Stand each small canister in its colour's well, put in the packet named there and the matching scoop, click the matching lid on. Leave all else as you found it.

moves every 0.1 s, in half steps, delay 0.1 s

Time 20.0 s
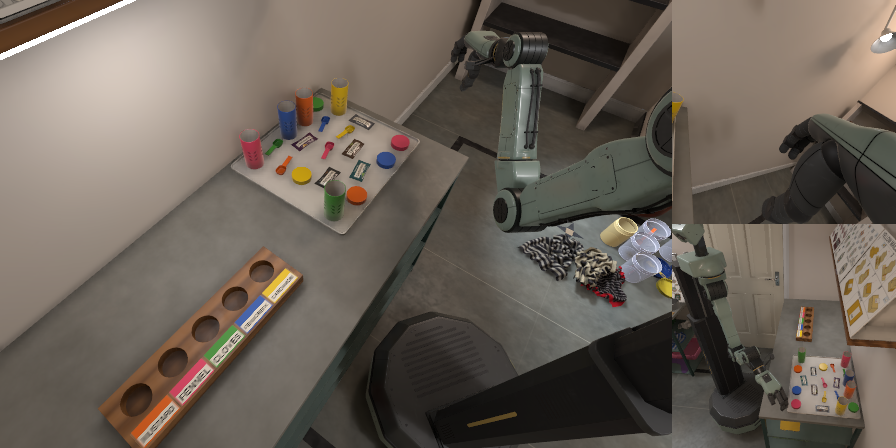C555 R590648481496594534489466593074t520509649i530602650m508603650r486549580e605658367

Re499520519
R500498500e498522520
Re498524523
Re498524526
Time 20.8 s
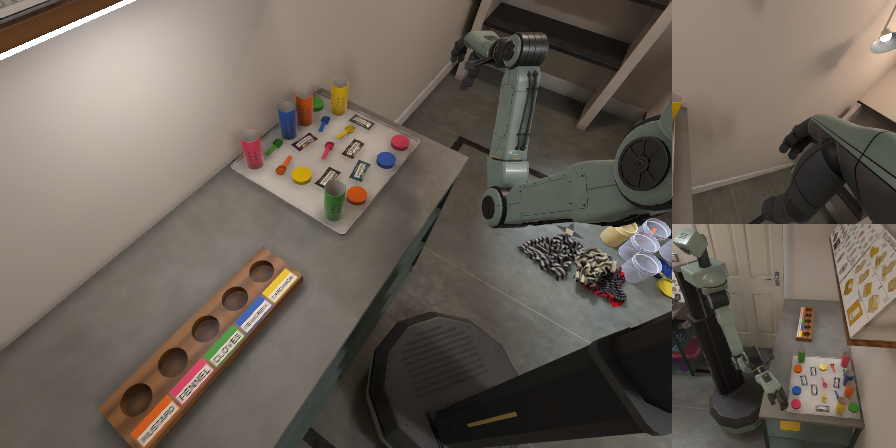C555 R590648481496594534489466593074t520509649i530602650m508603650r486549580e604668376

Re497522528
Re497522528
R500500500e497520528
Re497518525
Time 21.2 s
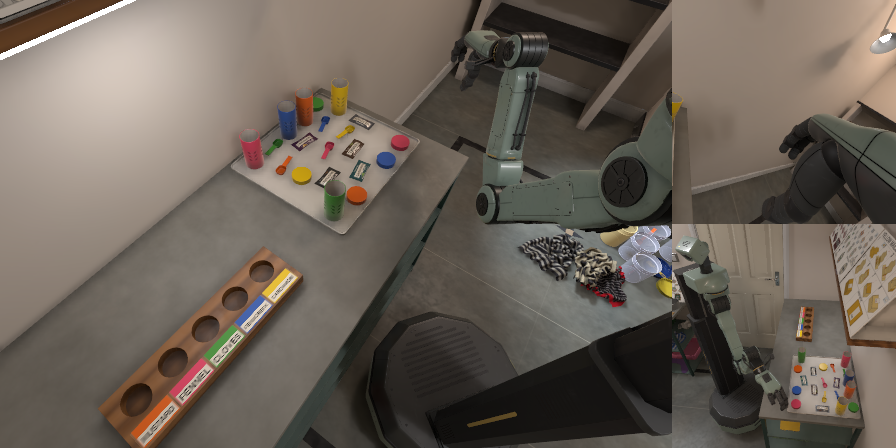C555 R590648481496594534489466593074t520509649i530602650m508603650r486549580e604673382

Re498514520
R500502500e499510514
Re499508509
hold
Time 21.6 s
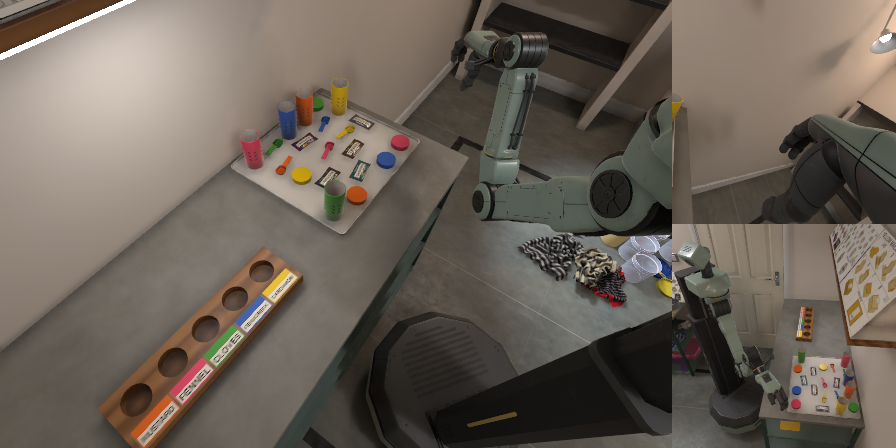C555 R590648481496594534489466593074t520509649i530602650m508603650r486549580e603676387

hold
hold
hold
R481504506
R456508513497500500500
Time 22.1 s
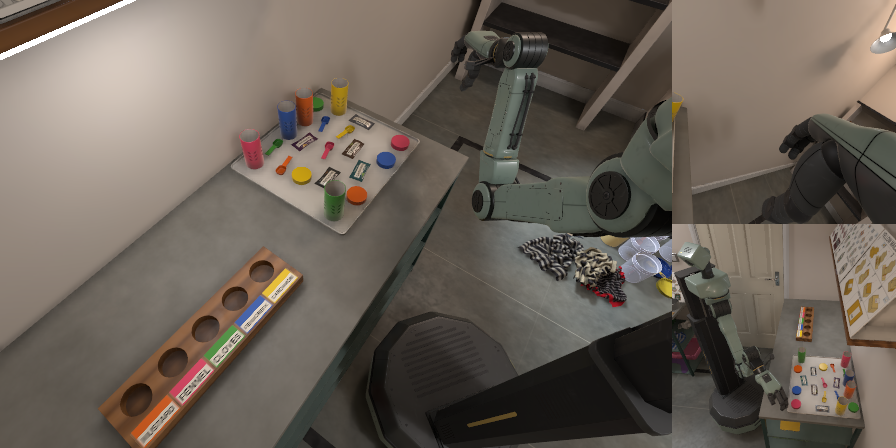C555 R590648481496594534489466593074t520509649i530602650m508603650r486549580e603677387

R425512522496498499500
R402514530496498499500
R391516532494498498500
R389518531494498498500
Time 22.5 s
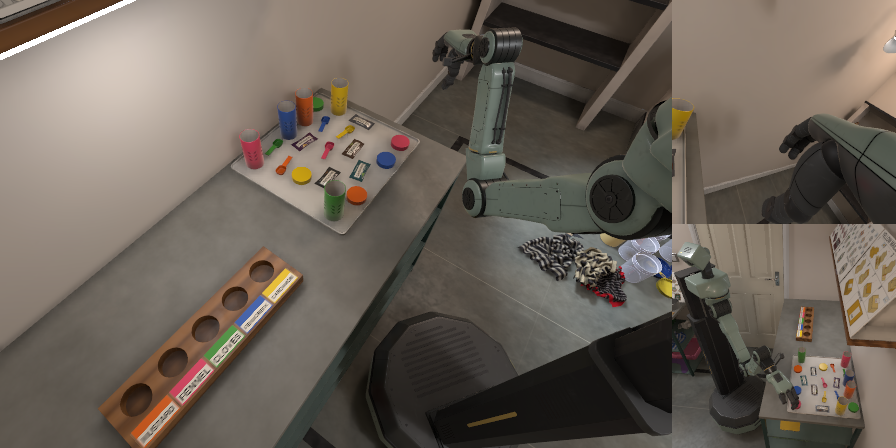C555 R574650485496595531488469594074t520509649i530602650m508603650r486549580e595674389

R388516532496498499500
R388516532496498499500
R387518534494498501500
R387518534494498501500
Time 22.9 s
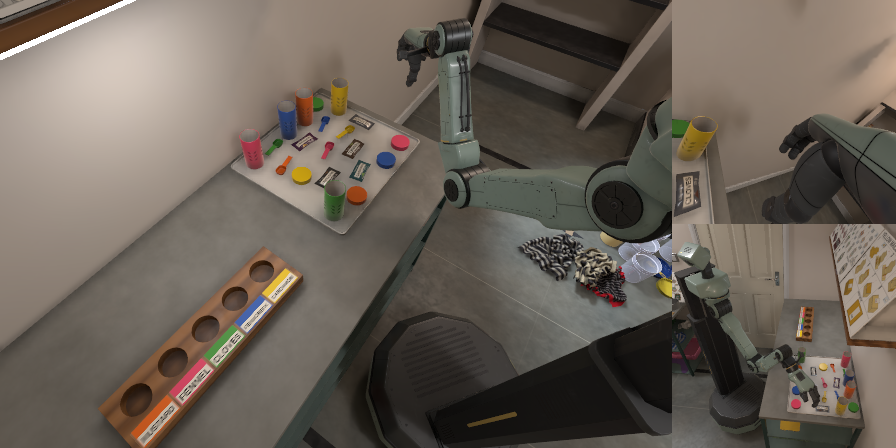C555 R550654492497597526486474596074t520509649i530602650m508603650r486549580e582668393

R388518532496498499500
R389518531496498499500
R393520531497498500500
R399522531497498500500
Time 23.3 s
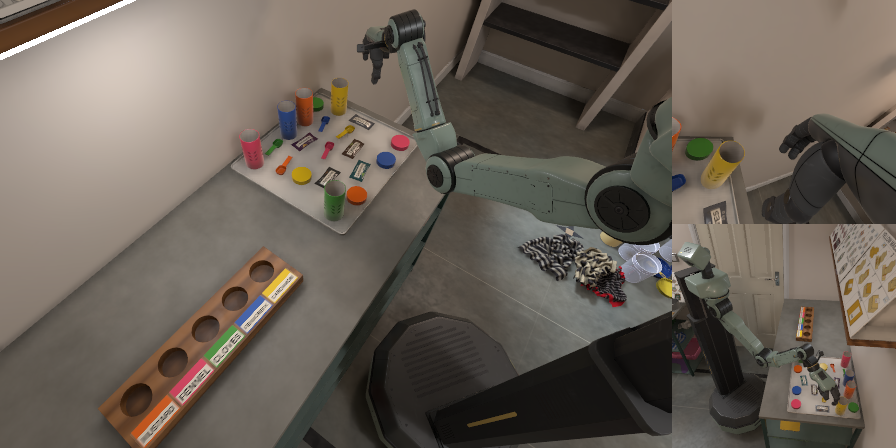C555 R525659499497598520485480597074t520509649i530602650m508603650r486549580e569658397

R415526525497498500500
R434528519499498502500
R462528512499498502500
R484522505
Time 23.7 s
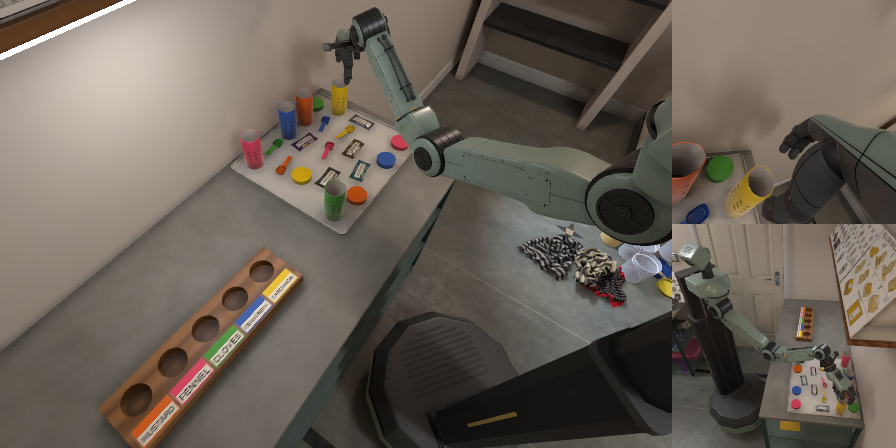C555 R506665505498599517483483597074t520509649i530602650m508603650r486549580e560647400

R496514502
hold
hold
R503510502
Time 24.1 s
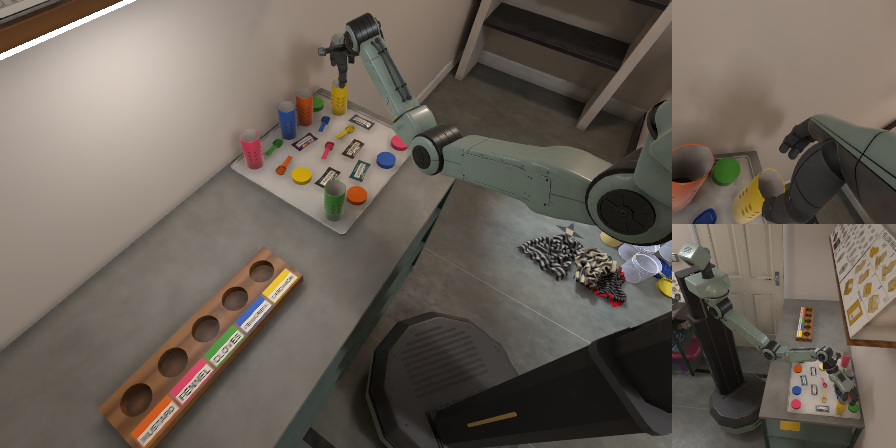C555 R504668505497599516483483597074t520509649i530602650m508603650r486549580e559647400

R506522502
R506536502
R503544502502500501500
R502546501
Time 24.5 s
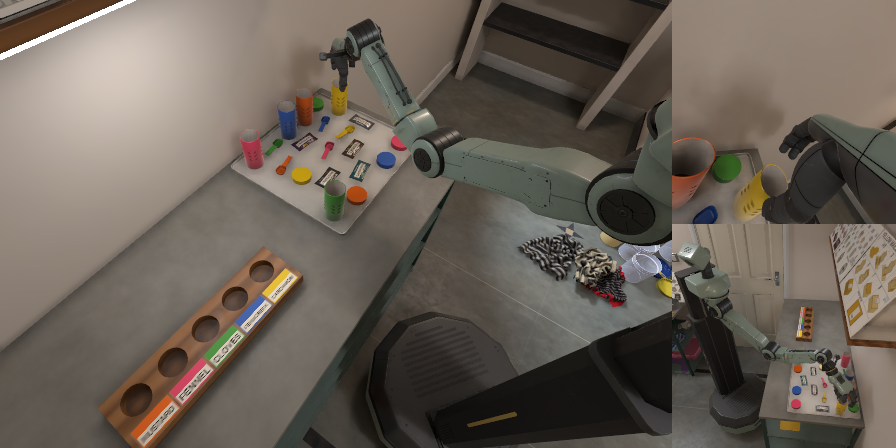C555 R505672506497599516483483597074t520509649i530602650m508603650r486549580e560649399

R501540498
R500524500
R500514500
hold
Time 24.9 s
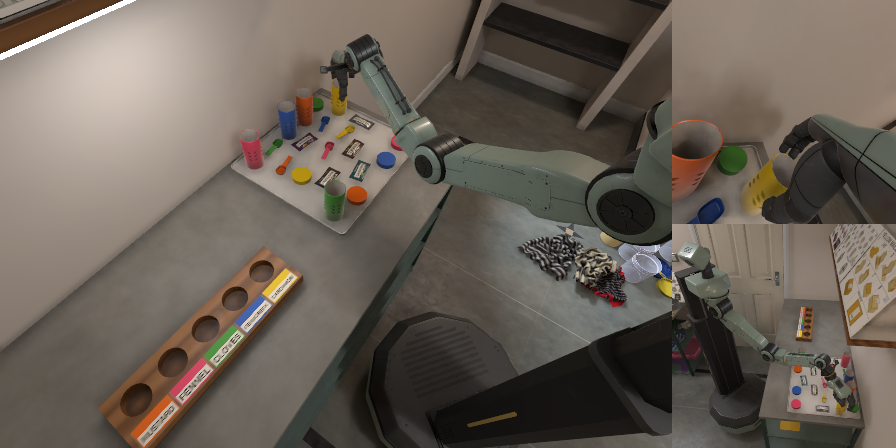C555 R505681506497598517483483597074t520509649i530602650m508603650r486549580e562652398

hold
hold
Rt500504500i500497500m500497500
Rt500506500i500496500m500495500
Ri500496500m500495500
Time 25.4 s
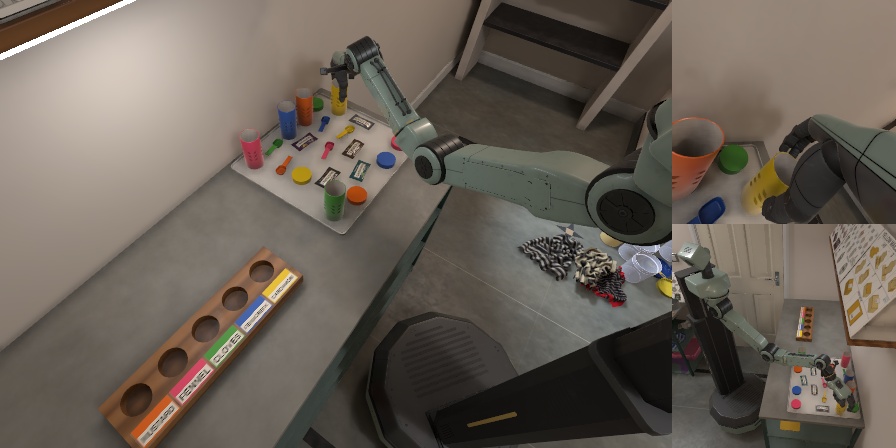C555 R505681506497598517483483597070t520511649i530601650m508601650r486549580e562652398

Rt500504500i500496500m500495500
Rt500504500i500495500m500495500
Ri500495500m500495500
Rt500504500i500495500m500495500
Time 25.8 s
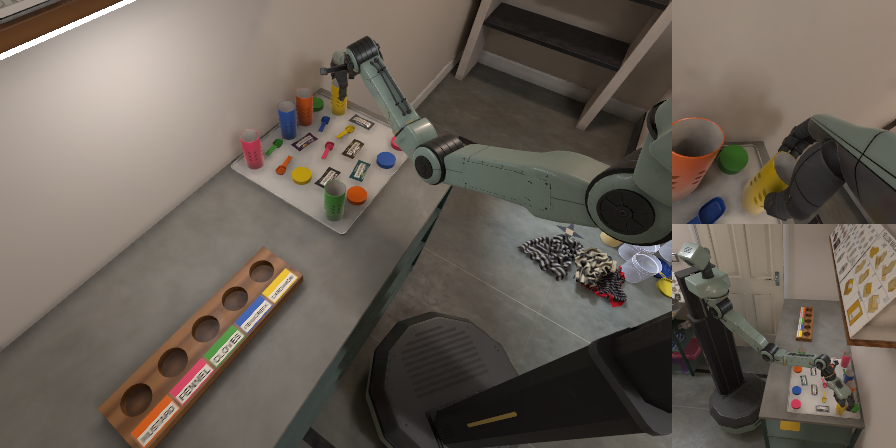C555 R505681506497598517483483597059t520517649i530595650m508595650r486549580e562652398

Rt500504500i500495500m500495500
Rt500504500i500495500m500495500
Rt500499500i500499500m500499500
Rt500506499i500498499m500498499r500500499
Rt500513498i500495499m500496498r500500496
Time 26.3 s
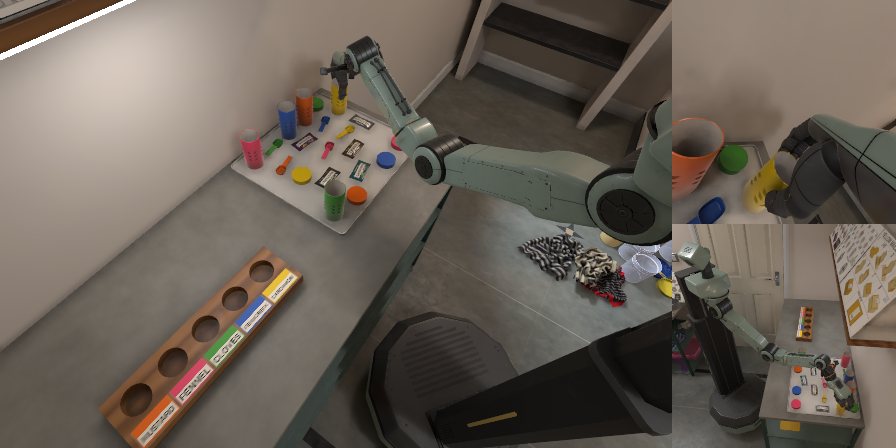C555 R505681506497598517483482597052t520518649i531590650m508590650r486549580e562652398

Rt501517498i500493499m500493498
Rt501515498r500500496
R500492497t501516498i499491499m500492499r500500497
R497478493r500500497
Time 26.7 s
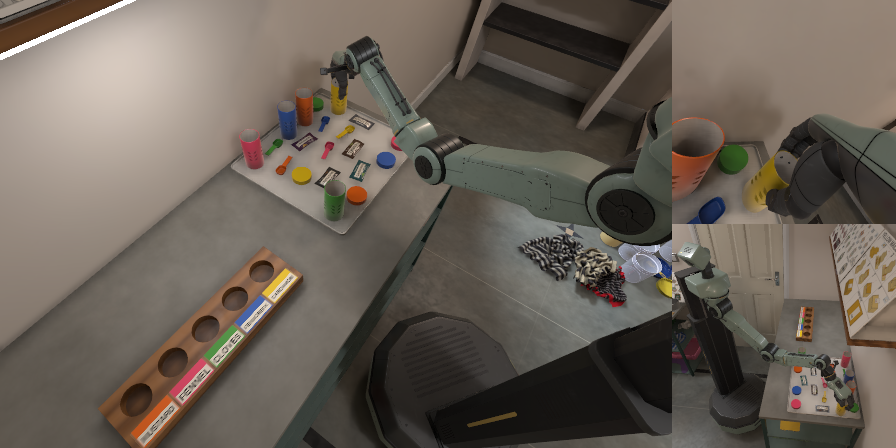C555 R505682506497598517483483597050t520521649i531590650m508590649r486549576e562652398

R492462474500496500500r500501497
R484448447500492500500i499492499m500492498r500501497
R477446416500488500500
R469450393498486499500r500501497
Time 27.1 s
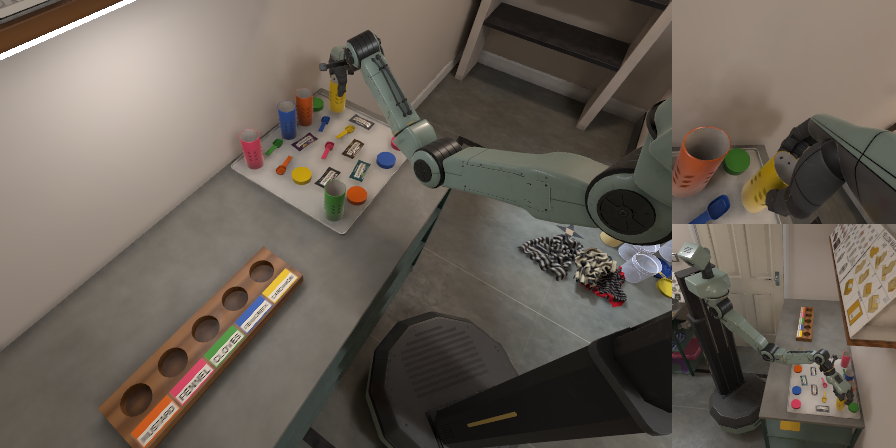C555 R503674500496598517480482596049t519520649i531589650m508589650r486549572e561654395

R467462382498484499500
R465470378498482499500
R463478377497482498500r500501498
R463484377497484498500
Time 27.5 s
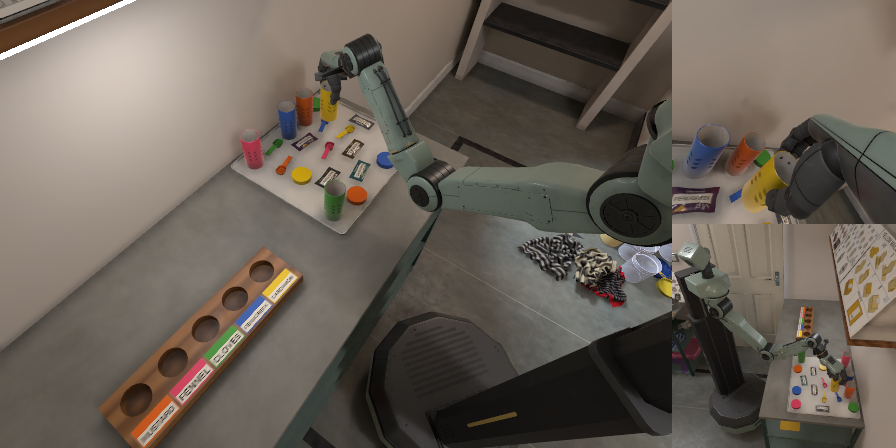C555 R496665475494598518469481593049t519520649i531589650m508589650r486550569e559664384

R463488374497484500500
R463490374497482500500
R464492375497482498500
R464494375497482498500
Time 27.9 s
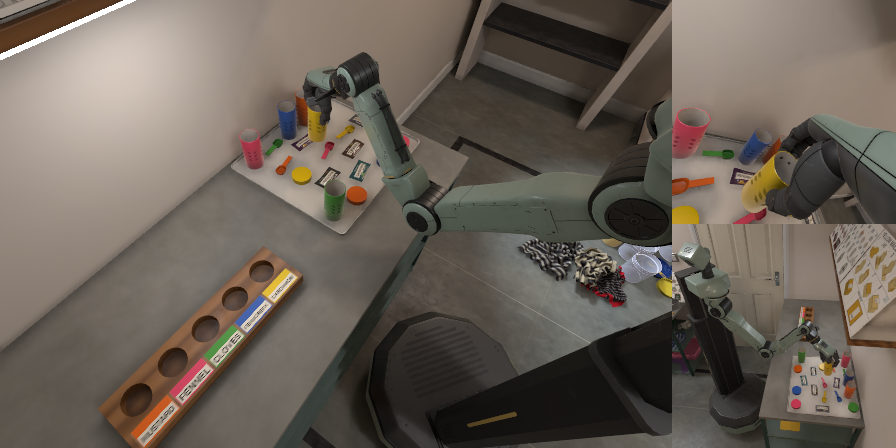C555 R488662447491598516457481589049t519520649i531589650m508589650r486551567e556670372

R463496374498482499500
R463496374498484499500
R463498374498484499500t502516497m500493498
R463500374498482499500
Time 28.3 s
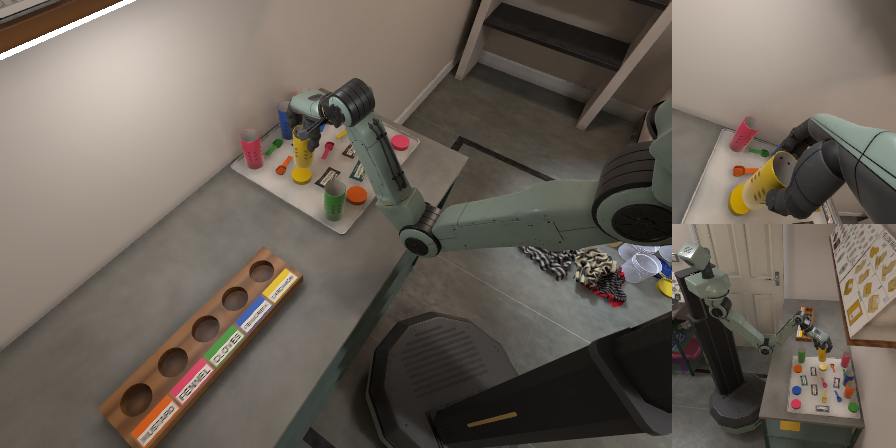C555 R480660420490598515446482582049t520521649i531589650m508589650r486551567e553675360

R463502374497482498500
R464504375497482500500
R464508375497482500500
R464512375498484499500
